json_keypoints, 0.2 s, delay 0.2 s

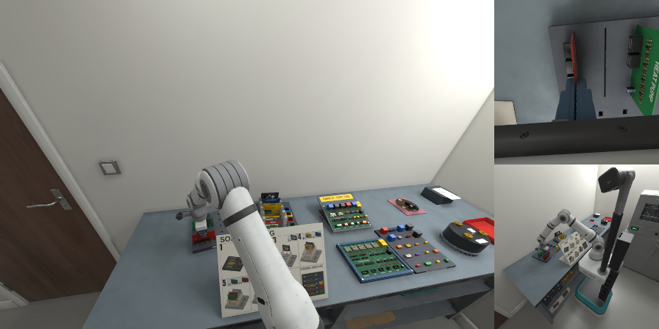R 584 269 88, 2 0 -100, 99 14 2, 0. Base. Camera 14 136 791, 86 -13 -49, -15 -99 0
{"arm": {"points": [581.9, 268.4, 208.0, 574.1, 267.4, 87.8, 594.3, 270.2, 88.2]}, "base": [0.0, 0.0, 0.000]}

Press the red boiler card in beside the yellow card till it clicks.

{"arm": {"points": [583.7, 259.1, 253.3, 575.5, 258.0, 133.1, 595.7, 260.9, 133.5]}}
